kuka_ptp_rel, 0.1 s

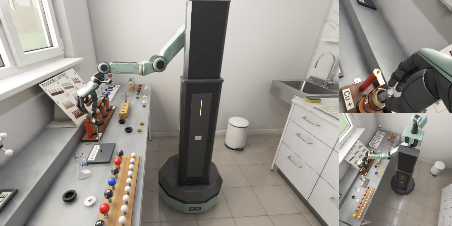R joints -110 41 55 11 -59 -20, -232 690 176, 0 3 -100, -61 79 2, 21, tips 20 36 149, 31 76 150, 8 76 150, -13 49 79. Torso joints 774. Base. Camera -1231 273 627, 90 -6 -44, -6 -100 1

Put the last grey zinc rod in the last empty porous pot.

PTP_REL {A1 1.16, A2 -1.69, A3 4.37, A4 0.31, A5 -2.76, A6 -0.39}
GRIP(25.5)
SET_thumb({thumb_x 0.0, thumb_y -2.2, thumb_z 0.0})
SET_index({index_x 0.0, index_y 1.5, index_z 0.0})
SET_middle({middle_x 0.0, middle_y 1.6, middle_z 0.0})
